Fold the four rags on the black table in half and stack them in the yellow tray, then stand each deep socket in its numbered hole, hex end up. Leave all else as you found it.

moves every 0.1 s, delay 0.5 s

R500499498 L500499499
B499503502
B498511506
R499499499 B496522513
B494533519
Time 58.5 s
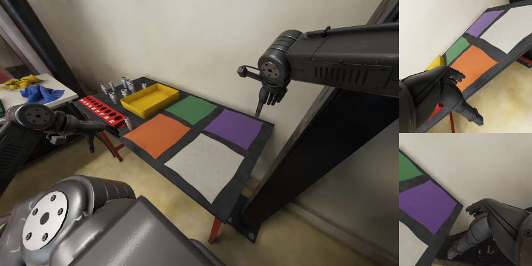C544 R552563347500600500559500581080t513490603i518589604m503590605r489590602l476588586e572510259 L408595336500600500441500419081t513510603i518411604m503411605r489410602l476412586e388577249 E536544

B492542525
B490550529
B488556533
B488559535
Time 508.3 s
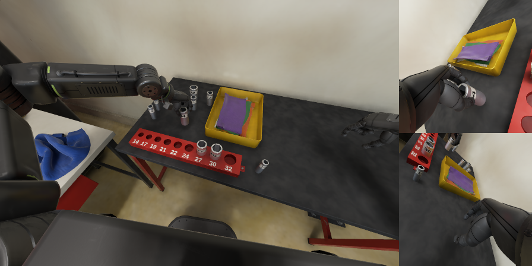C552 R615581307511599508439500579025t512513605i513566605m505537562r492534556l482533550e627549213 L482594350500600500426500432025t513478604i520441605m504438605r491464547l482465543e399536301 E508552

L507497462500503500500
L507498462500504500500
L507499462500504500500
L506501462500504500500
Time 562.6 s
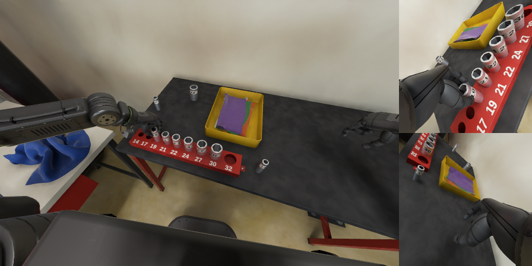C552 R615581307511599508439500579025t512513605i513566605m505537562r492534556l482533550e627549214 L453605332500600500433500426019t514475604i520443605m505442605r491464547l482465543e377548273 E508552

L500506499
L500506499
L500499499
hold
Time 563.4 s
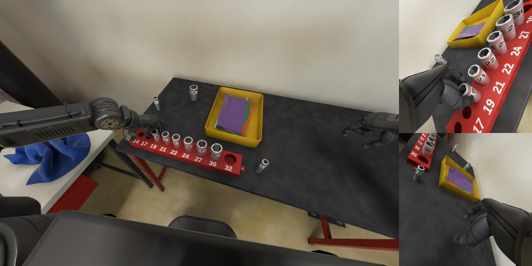C552 R615581307511599508439500579025t512513605i513566605m505537562r492534556l482533550e627549214 L453608333500600500433500426019t513475604i520443605m505443605r491464547l482465543e377549274 E508552

Lt501480493m500510497
Lt500490498i499506499m500505499
Lt501500500i500500501m500501500
L499500499t500501500i500499500m500499500
Lt500501500i500498500m500498500
Lt500501499i500498499m500498499
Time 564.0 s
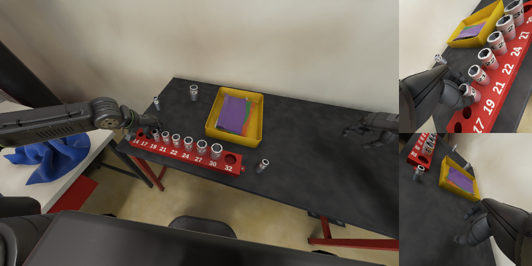C552 R615581307511599508439500579025t512513605i513566605m505537562r492534556l482533550e627549214 L453608332500600500433500426019t514475604i520443605m505443605r491464547l482465543e377549273 E508552

Lt500503500i500497500m500497500
Lm500497500
Lt500503500m500498500r500500501l500500501
Lt500503500m500501500r500501503
Lm500501500r501503504l501502505
Lt499502500r500501505l500501503
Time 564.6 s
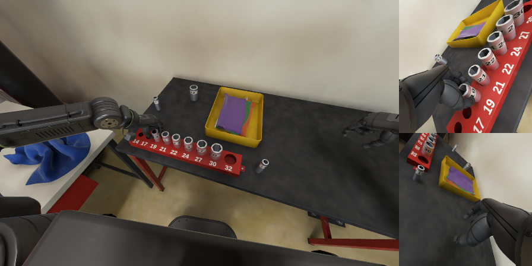C552 R615581307511599508439500579025t512513605i513566605m505537562r492534556l482533550e627549214 L453608332500600500433500426024t513477604i520440606m505440605r491464547l482465543e377549273 E508552

hold
Lr500501503l500500501
Lr500500502
Lr500500502l501500501
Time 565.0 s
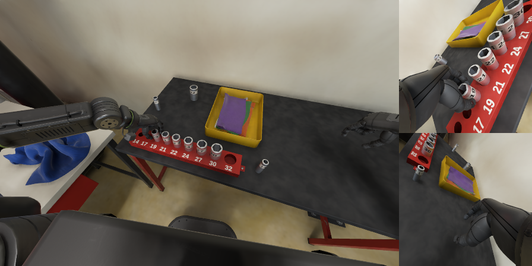C552 R615581307511599508439500579025t512513605i513566605m505537562r492534556l482533550e627549214 L453608332500600500433500426030t513481604i520438606m505438605r491465549l481465544e377549273 E508552

L500497500l501500501
L500492499r500500501l500500501
L500485499r500500501l500500501
L499478499l500500501
L499473504
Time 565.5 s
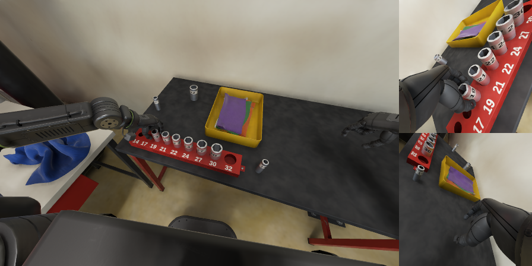C552 R615581307511599508439500579025t512513605i513566605m505537562r492534556l482533550e627549214 L453608332500600500433500426031t513482604i520438606m505439605r492467554l482467548e377549273 E508552

L497471513t500501500
L495475523
L493482531m500499500
L492490537500499500500
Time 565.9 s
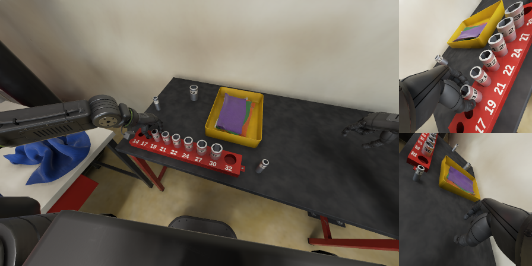C552 R615581307511599508439500579025t512513605i513566605m505537562r492534556l482533550e627549214 L453605332500600500433500426031t513482604i520438606m505439605r491466555l482467549e377549273 E508552

L492495540500498500500
L492498541501497500500
L492499541t500501500e513492521
L491499541501498500500e515493523
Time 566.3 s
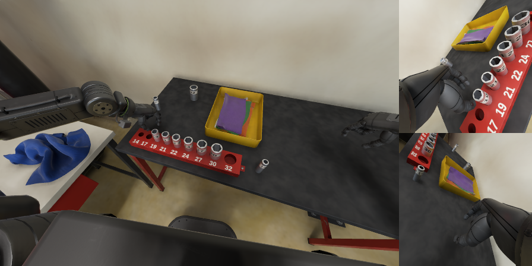C552 R615581307511599508439500579025t512513605i513566605m505537562r492534556l482533550e627549214 L452597337500600500433500426032t512483604i520438606m505439605r491466555l482467549e377547274 E508552

L491499541501498500500
L491499541501497500500i500499499m500499500
L491500541
L491500541501497500500t500501501
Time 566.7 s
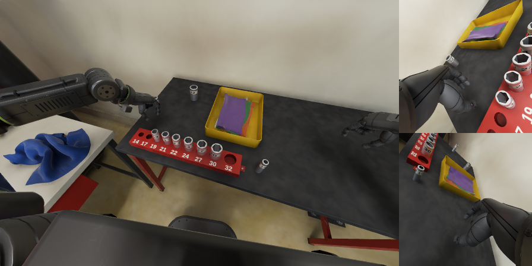C552 R615581307511599508439500579025t512513605i513566605m505537562r492534556l482533550e627549214 L450595349500600499434499425032t512483604i520438606m505438605r491466555l482467549e380545280 E508552

L491500541i500499500m500499500
L491500541501497500500
L492500541
L492502539501498500500
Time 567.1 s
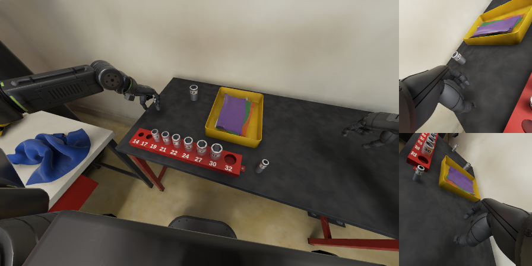C552 R615581307511599508439500579025t512513605i513566605m505537562r492534556l482533550e627549214 L447595362500600499436500423034t512484604i520438605m505437605r491466555l482467549e385543286 E508552

L493505534e523503522
L494507527
L495507521
L497505514
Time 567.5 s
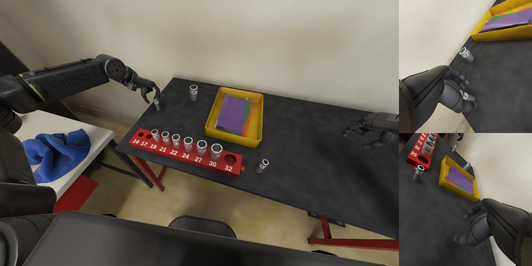C552 R615581307511599508439500579025t512513605i513566605m505537562r492534556l482533550e627549214 L444595375500600499438500422036t512485605i520437605m505436605r491466555l482467549e390544294 E508552

hold
hold
hold
L499500499
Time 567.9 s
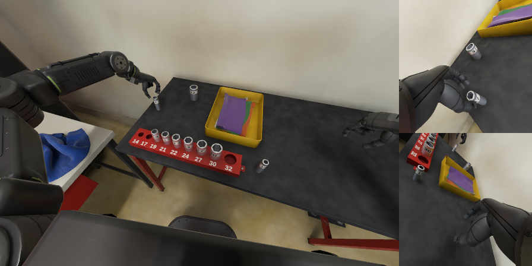C552 R615581307511599508439500579025t512513605i513566605m505537562r492534556l482533550e627549213 L443597385500600499438500421036t512485605i520437605m505436605r491466555l482467549e397545300 E508552

hold
hold
L499501499
L499503499
L499507499
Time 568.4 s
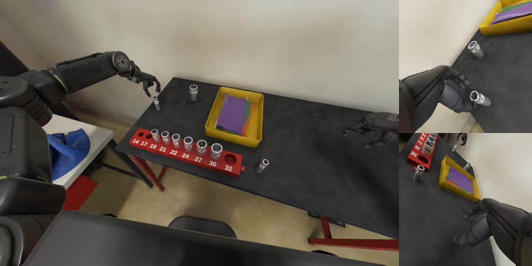C552 R615580307511599508439500579025t512513605i513566605m505537562r492534556l482533550e627549214 L442598389500600500439500421036t512485605i520437605m505436605r491466555l482467549e400546303 E508552

L499510499
L499514498
L499518498
L498520498
L498518498
L499515498
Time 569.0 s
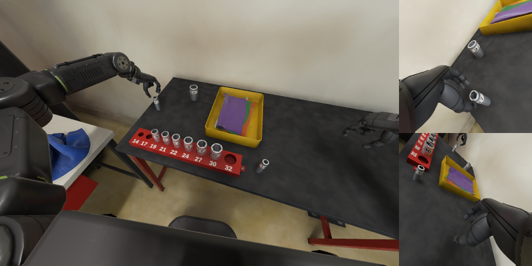C552 R615580307511599508439500579025t512513605i513566605m505537562r492534556l482533550e627549214 L442599389500600500439500421036t512485605i520437605m505436605r491466555l482467549e400546303 E508552

L499512498
L499508499
hold
hold
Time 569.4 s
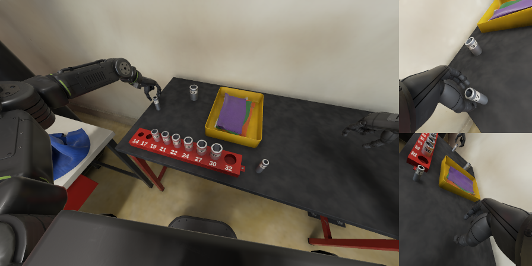C552 R615580307511599508439500579025t512513605i513566605m505537562r492534556l482533550e627549214 L442604389500600500439500421036t512485605i520437605m505436605r491466555l482467549e400548303 E508552

L500500499
hold
hold
L500499499t500497499i500503500m500503500l501500501
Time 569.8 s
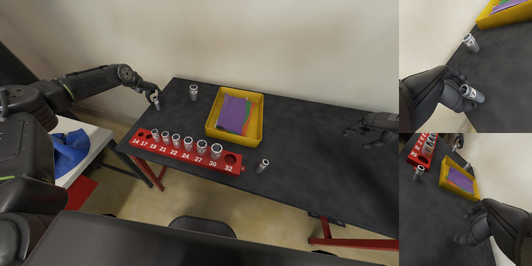C552 R615580307511599508439500579025t512513605i513566605m505537562r492534556l482533550e627549214 L441608388500600500439500421036t512485605i520437605m505436605r491466555l482467549e400550303 E508552

L501499500t501495499i499501500m500502500
Lt501489498i499504500m500504499r500500498l500500499
Lt500496500i500503500m500504500r501500500l500501500
Li500504500m500504500r500500501
Lt500497500m500503500r500500501
Lt500501500i500501500m500501500
Lt500498500i500501500m500502500l500499500
